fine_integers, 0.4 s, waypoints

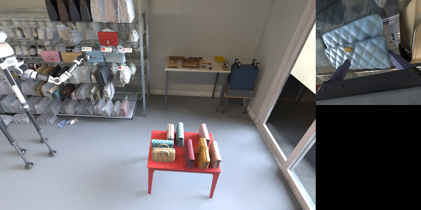R 1005 -47 1123, 84 52 -14, -53 85 0, 110. Base. Camera 13 -2250 1969, 58 56 -59, 70 -72 1
100460,-4718,112258,-4735,16618,4117,11000,0,0,0

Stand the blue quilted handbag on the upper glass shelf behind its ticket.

99688,-8016,112301,-4615,16638,4010,11000,0,-4,-2
